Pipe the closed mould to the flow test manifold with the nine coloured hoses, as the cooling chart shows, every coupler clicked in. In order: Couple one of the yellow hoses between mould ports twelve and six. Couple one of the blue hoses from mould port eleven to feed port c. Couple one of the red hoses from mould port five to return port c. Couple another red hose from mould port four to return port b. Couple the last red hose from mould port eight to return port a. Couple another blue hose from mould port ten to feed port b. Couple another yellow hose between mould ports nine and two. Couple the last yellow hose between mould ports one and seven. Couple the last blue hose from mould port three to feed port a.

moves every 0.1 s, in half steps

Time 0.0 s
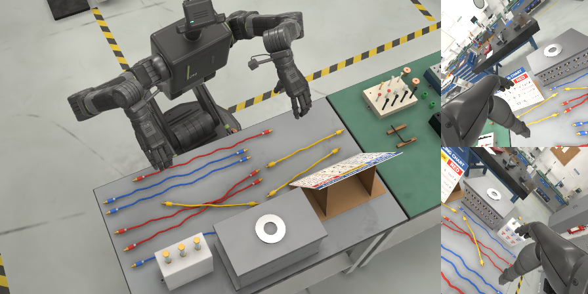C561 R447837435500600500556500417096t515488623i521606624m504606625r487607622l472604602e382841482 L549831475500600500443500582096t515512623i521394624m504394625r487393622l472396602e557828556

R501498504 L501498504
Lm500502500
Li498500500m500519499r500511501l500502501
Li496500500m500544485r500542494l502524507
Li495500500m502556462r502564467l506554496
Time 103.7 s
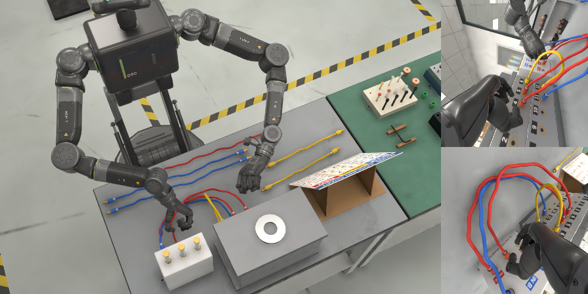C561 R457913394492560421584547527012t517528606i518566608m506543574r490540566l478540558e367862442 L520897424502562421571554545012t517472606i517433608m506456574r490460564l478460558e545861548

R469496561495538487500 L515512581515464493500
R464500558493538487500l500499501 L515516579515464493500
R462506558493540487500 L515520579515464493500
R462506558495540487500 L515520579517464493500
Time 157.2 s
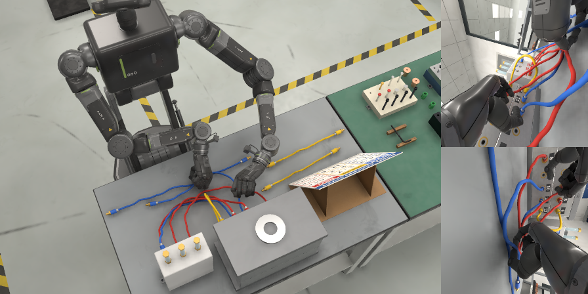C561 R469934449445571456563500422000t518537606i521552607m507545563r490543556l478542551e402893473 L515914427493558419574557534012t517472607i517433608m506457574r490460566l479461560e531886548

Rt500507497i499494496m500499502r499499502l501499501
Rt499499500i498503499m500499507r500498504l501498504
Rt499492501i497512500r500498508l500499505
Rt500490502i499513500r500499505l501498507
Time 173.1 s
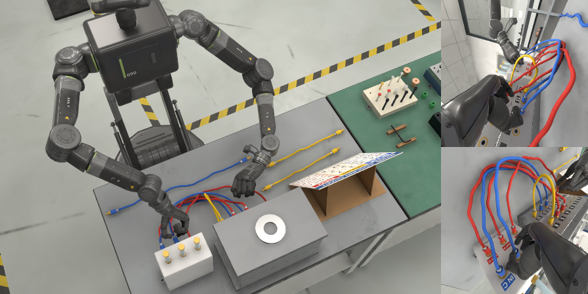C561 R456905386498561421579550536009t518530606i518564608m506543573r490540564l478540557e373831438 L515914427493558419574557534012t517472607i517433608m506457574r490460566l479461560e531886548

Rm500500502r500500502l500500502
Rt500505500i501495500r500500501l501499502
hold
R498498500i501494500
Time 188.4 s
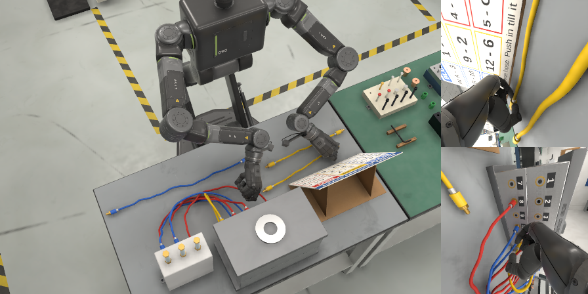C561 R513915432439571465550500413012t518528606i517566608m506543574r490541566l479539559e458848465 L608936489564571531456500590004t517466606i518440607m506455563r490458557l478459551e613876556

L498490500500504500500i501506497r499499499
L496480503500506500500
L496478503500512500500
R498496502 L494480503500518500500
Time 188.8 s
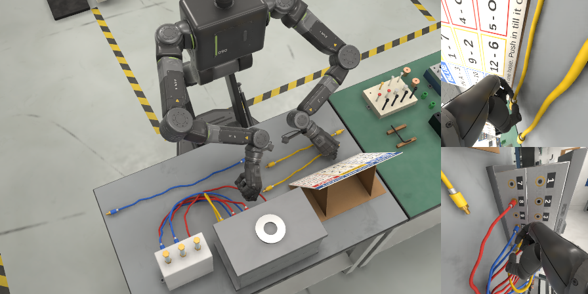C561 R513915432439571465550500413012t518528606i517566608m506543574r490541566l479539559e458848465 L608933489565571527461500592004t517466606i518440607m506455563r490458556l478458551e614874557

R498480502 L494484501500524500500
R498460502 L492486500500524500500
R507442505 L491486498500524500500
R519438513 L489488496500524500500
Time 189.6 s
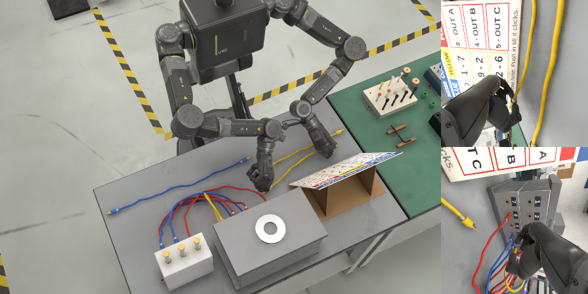C561 R525910439439571465550500414012t518528606i517566608m506543574r490541566l479539559e467846467 L605930487571571505493500600004t517466606i518440607m506455563r490458556l478458551e620869563

R553552533 L489490494500524500500
R546548530 L487490494500524500500
R537542524500498500500 L487492494500522500500
R528538517 L489492494500520500500
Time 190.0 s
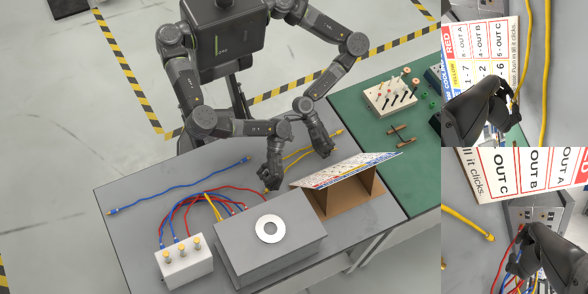C561 R534919443439570464551500414012t518528606i517566608m506543574r490541566l479539559e478854471 L603929485571571495508500600004t517466606i518440607m506455563r490458556l478458551e623866566

R516534511e523518514 L488492492500514500500
R507530507e514512510 L488492490
R500518502 L489494494
L493496497
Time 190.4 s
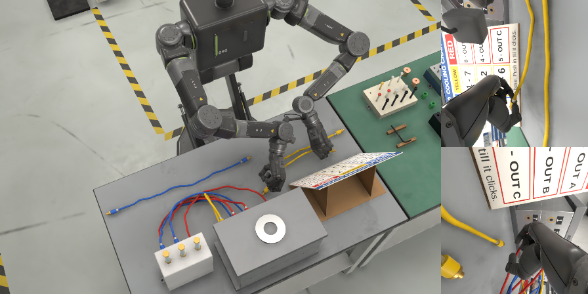C561 R536925445439570463552500414012t518528606i517566608m506543574r490541566l479539559e482857473 L601928483570571491514500599004t517466606i518440607m506455563r490458556l478458551e623866565

hold
hold
hold
hold
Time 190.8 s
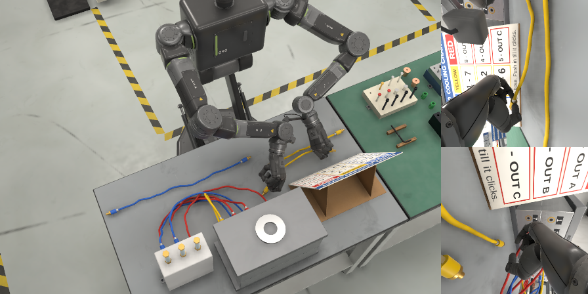C561 R536925445439570463552500415012t518528606i517566608m506543574r490541566l479539559e482857473 L601928483570571490514500599004t517466606i518440607m506455563r490458556l478458551e623866565

hold
R500508502500486500500
R502516502500474500500
R502522502500466498500
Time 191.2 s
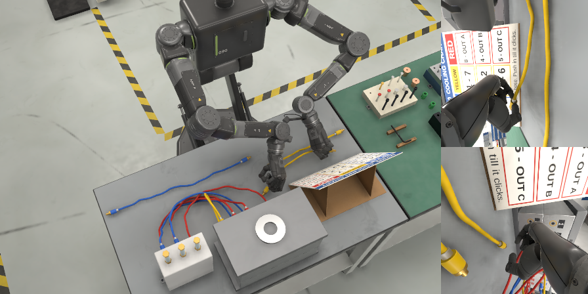C561 R537927445444570457561500421012t518528606i517566608m506543574r490541566l479539559e480857473 L601928483570571491514500599004t517466606i518440607m506455563r490458556l478458551e623866565

R502522500500466498500
R502522502500464500500
R500522500500466500500
R498524502502468500500
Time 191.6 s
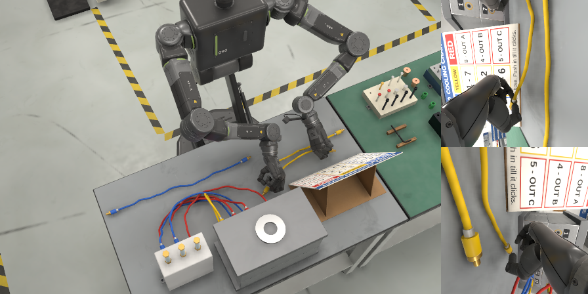C561 R539932444456570444578500438012t518528606i517566608m506543574r490541566l479539559e475857471 L601928483570571491514500599004t517466606i518440607m506455563r490458556l478458551e623866565

R494524503502472498500e464518494
R494522503500482498500e473522499
R496518501e491520504
Re501510504
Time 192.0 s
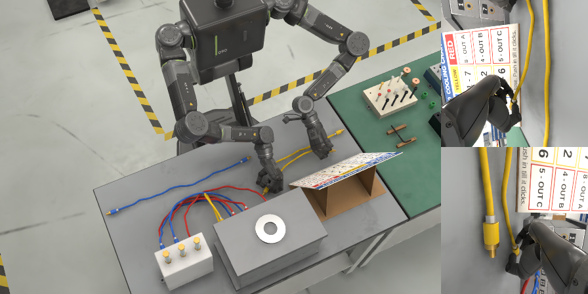C561 R538937444462571440584499446012t517528606i517566608m506543574r490541566l479539559e470860470 L601928483570571491514500599004t517466606i518440607m506455563r490458556l478458551e623865565

hold
R498500500
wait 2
R498498500t501505500i501495500
R498496500
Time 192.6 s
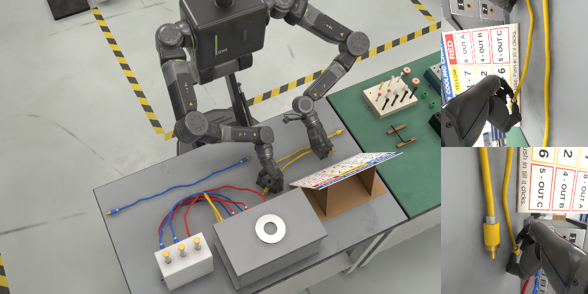C561 R539937444462571440584499446012t517528606i517566607m506543574r490541566l479539559e470861471 L601928483570571491514500599004t517466606i518440607m506455563r490458556l478458551e623865565

hold
Ri500495500
Ri500495500
Rt500497500i499500500
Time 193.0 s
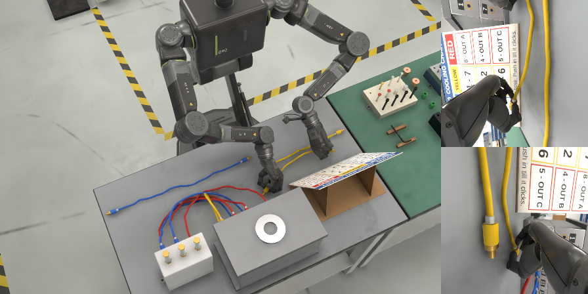C561 R539936444462571440584499446005t518532606i518560608m506543574r490541566l479539559e470861470 L601928483570571491514500599004t517466606i518440607m506455563r490458556l478458551e623865565

Rt500503498i501496497m500500499r500500499l500500499
Rt501509496i502492495m500500497r500500497l500500497
Rt501509496l501500497
R498496502t500505498i501494498m500500497r500500497
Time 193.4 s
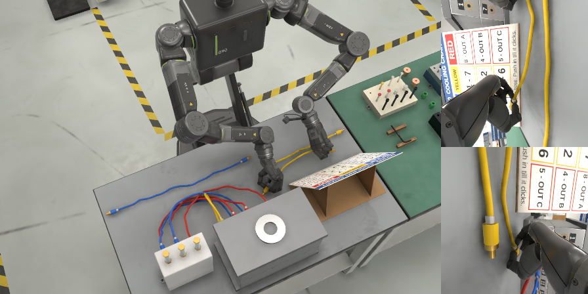C561 R539937444462571440584499446004t518533605i519559607m506543572r490540563l478539557e470861471 L601928483570571491514500599004t517466606i518440607m506455563r490458556l478458551e623865565

Rm500500497r500500497l501501498
Rm500500497l501501498
Rt500504498m500500497r500500497l500500498
R498488500500498500500m500500497r500501497l500500498 L496486499498504500500
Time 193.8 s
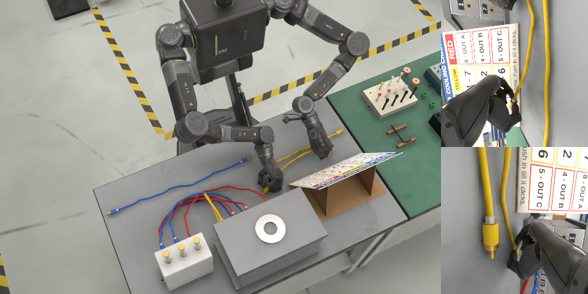C561 R539936444462571440584499446003t518533606i518560608m506543568r490540560l479540555e470861470 L601928483570571491514500599004t517466606i518440607m506455563r490458556l478458551e623865565

R496470501500492500500 L491466496498508500500
R494452499500484500500m500500497r500501497l500501498 L479450486496516503500
R492446500500476500500 L460446473495524505500
R486448492500470500500e454450480 L446452461493532505500
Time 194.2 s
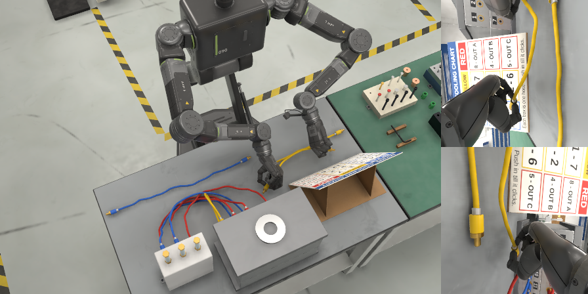C561 R538929444468571437589500455003t518533606i518560608m506543565r490541557l478541552e465855468 L598920480567572482523502597004t517466606i518440607m506455563r490458556l478458551e624862566

R483450487500466500500m500501498r500501499l500501499 L438458453491536506500e498482480
R478452482500466500500t500505498i501493497 L436464449491536506500e498482476
R474456478500466500500t500504498 L436466449491536506500t501495498i501507497r500499500e495482474
R471460475500466500500t500506497i501492496m500501499r499501499 L434466449493538505500t501493497i501508496
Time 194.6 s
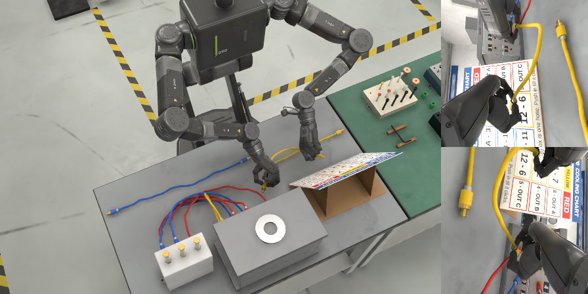C561 R535920440484570431597500477004t518533606i518559608m506544563r490542556l478542551e452845465 L585913469558572462546509588004t517467606i518440607m506455563r490458556l478458551e623859561

R468462471500464500500t500505497i501493496 L434466449493538505500t502492496i502509495
R468466469502466500500t501506497i502492496 L436466449491538508500t501490495i502510494
R467468465502466500500t501508496i502490495 L435466447491538508500t501489495i502512493
R467476463500466500500t501509495i502489494 L437466447491538508500t501487494
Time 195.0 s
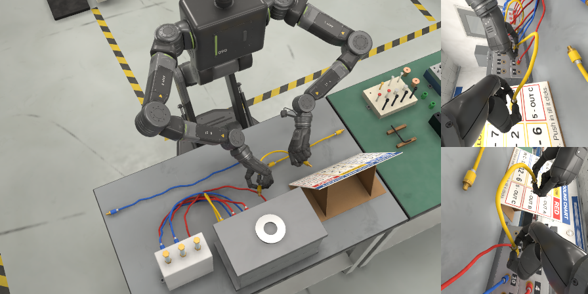C561 R530913434501571429600500501004t518533606i519559608m506545562r489543556l478542551e438837465 L572906458542572445567516572004t517467606i518440607m506455563r490457556l478458551e621856556

R468482461500466500500t501511494i502488493 L437468449491536508500i503513492
R470498461500466500500t501512493i503487492 L442468452491536506500e482472461
R480516467500464500500 L447470455493532505500e480466457
R487536476500466500500t501514493i501486492 L454474460493528505500
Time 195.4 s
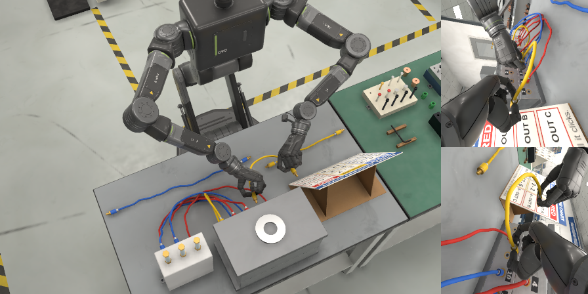C561 R525913426517570431597500525002t517534605i526558607m506545562r489543556l478542551e430834466 L559900447525570433582522553003t517466606i523441607m506455563r490457556l478458551e618850548

R495542483502468500500t502512495 L459478467495524505500t502489495i498511493
R498538490502476500500t503510496i496488493 L467482474494520503500t502494497i497507495m500499500
R501530496500486500500t503507497i502491495l500500499 L474486478496512503500t502495498i497506496
R502520500500494500500t501505497i502493496 L481494487498506502500
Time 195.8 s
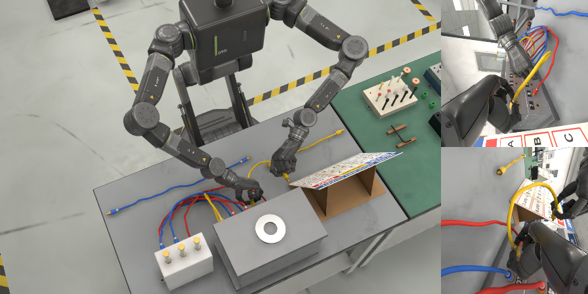C561 R525921423529571436591500541004t519533606i519559608m506545562r489543556l478542551e430840466 L552897440514568428588525541004t517467606i519440607m506455562r490457556l478458551e614847542

R502508500i501493496
hold
hold
hold
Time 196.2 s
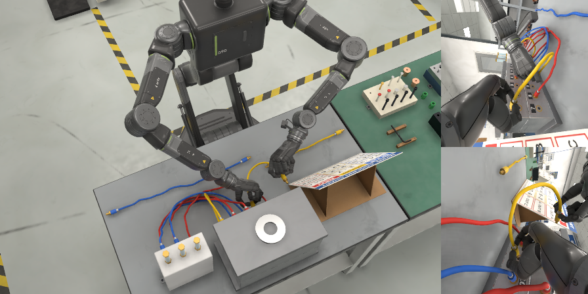C561 R525922423529571436591500542004t519533606i519559608m506545562r489543555l478542550e431842466 L550897439513568428588526540004t518467607i518440607m506454563r490457556l478458551e614847541

L500498502
hold
R503498504
R505496503 L503498504
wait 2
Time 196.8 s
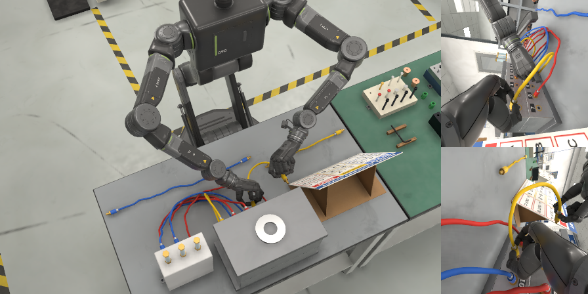C561 R526922423529571436591500542004t519533606i519559608m506545562r489543555l478542550e431842466 L551897439513568428588526540004t518467607i518440607m506454563r490457556l478458551e614847541

hold
R505498493502494502500
R509498482507490503500
R512498477509490502500 L500498502
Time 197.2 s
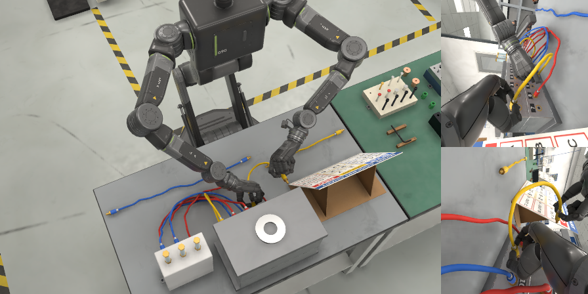C561 R526922422531572438589500545004t519533606i519559608m506545562r489543555l478542550e434840466 L551897439513568428588526540004t518467607i518440607m506454563r490457556l478458551e614847541

R512498479509492502500
R509498484505494503500
R506494489
R502496491
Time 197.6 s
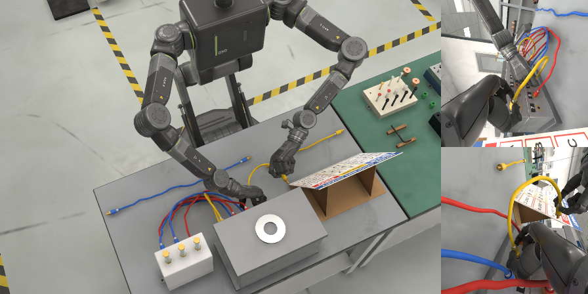C561 R528922418532575443587500549004t519533606i519559608m506545562r489543555l478542550e439839465 L551897439513568428588526540004t518467607i518440607m506454563r490457556l478458551e614847541

R505498493
R503498495
hold
hold
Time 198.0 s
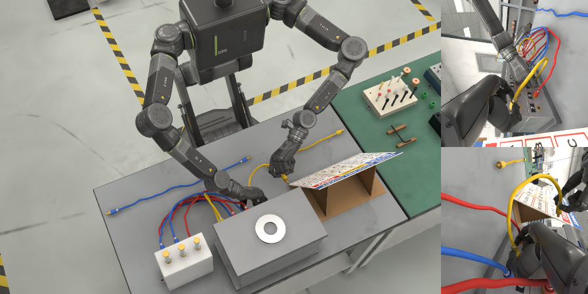C561 R529922417532575443587500548004t519533606i519559608m506545562r489543555l478542550e441839465 L551897439513568428588526540004t518467607i518440607m506454563r490457556l478458551e614847541

R502496498t498507497i501492496l501500501
R503496493t499510495i502489494
R504496489t499513494i502487493
R505496485t500515492i503485491
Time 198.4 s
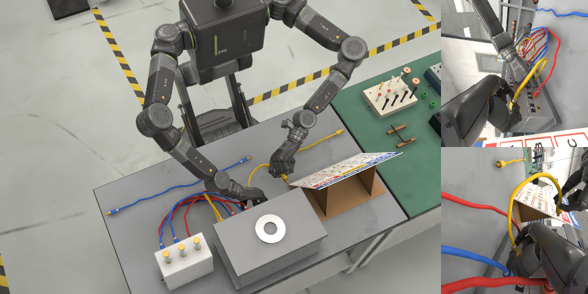C561 R529922416532575443587500549004t519533606i518559608m506545562r489543556l478542551e441839465 L551897439513568428588526540004t518467607i518440607m506454563r490457556l478458551e614847541

R506496487t500517491i504483490
Rt500519489i504482488
Rt500521487i504480487
hold
hold
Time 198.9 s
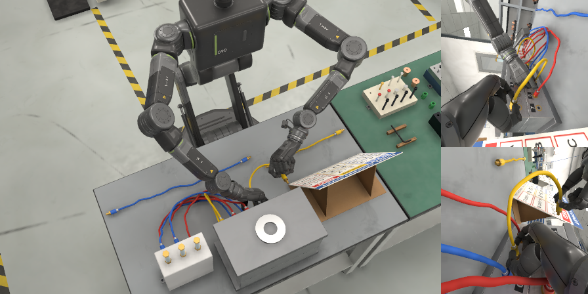C561 R530922415532575443587500549004t520533606i519559608m506545562r489543556l478542551e442839464 L551897439513568428588526540004t518467607i518440607m506454563r490457556l478458551e614847541

R499496496t499511494i502489494
R498496500t499500500i500499500
R496496503t500499500i500501500
Rt500498501i499502500
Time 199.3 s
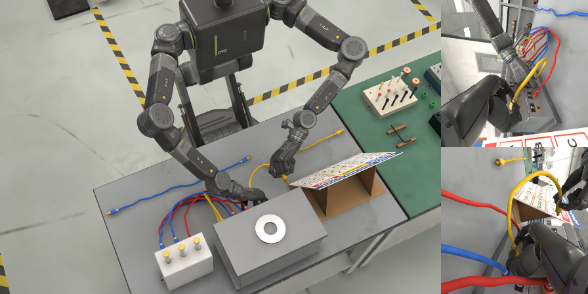C561 R530922416532575443587500549005t520533606i519560608m506545562r489543556l478542551e442839464 L551897439513568428588526540004t518467607i518440607m506454563r490457556l478458551e614847541

R497498505498502498500t500497500i499502500
R495500507498504498500t500497500
R491502516493508497500t500496500 L498498502
R488504523489512496500
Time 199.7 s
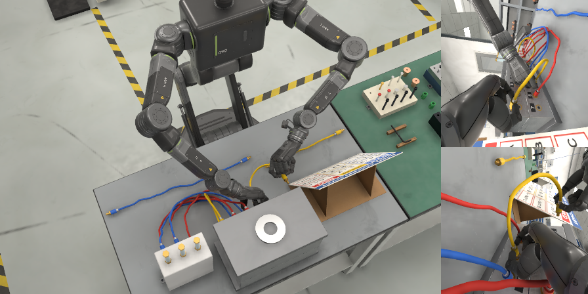C561 R529922417531574440589500546008t520531606i518562608m506545562r489543556l478542551e439840465 L551897439513568428588526540004t518467607i518440607m506454563r490457556l478458551e614847541

R492502520491510496500t500498500
Rt499500500i500502500m500499503r500498502l500499502
Rt499501500m500498507r500499504l501498503
Rt498501500m500498508r501497505l501498506
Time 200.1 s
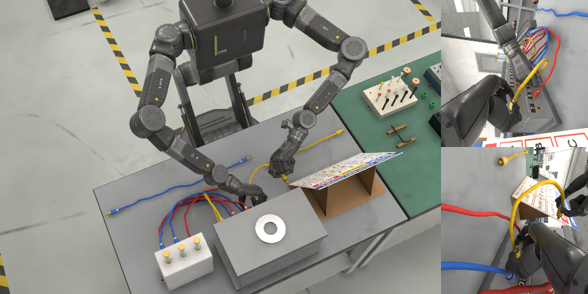C561 R528923419530571436591500542009t519530606i518563608m506544565r490542558l478541553e435843466 L551897439513568428588526540004t518467607i518440607m506454563r490457556l478458551e614847541

Rm500499507r500499506l500500504
Rt499505500i501495500m500500506r500499507l500499505
Rr500500505
Ri501495500l501499503
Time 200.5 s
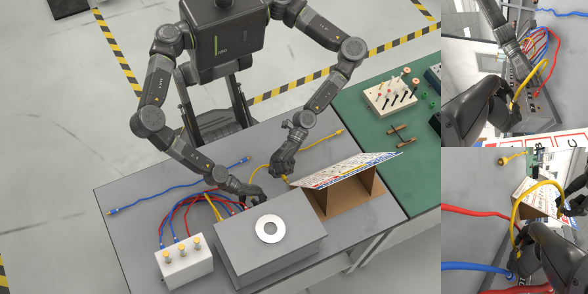C561 R528923419530571436591500542003t518534606i519560608m506543574r490540565l478539559e435843466 L551897439513568428588526540004t518467607i518440607m506454563r490457556l478458551e614847541

R500496502t500502500i500495500
R502496500i500495500
R504496497t500501500i500495500
R504494491t500502500i501495499
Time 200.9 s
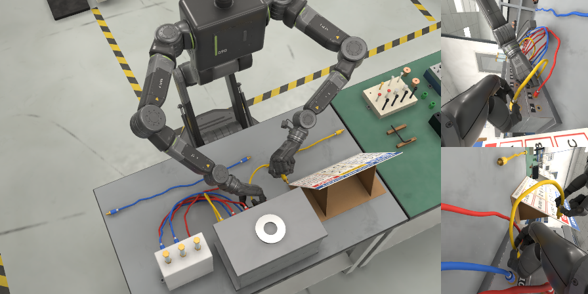C561 R528923419530571436591500542000t518535606i519555608m507543574r490540566l479539560e435843466 L551897439513568428588526540004t518467607i518440607m506454563r490457556l478458551e614847541

R505494485t500503500i501495499
R508492478t499499500i500499499
R511490472t499503499i500496498m500500499r500500499l500500499
R511492470t500507497i501492496m500500497r500500497l500500497
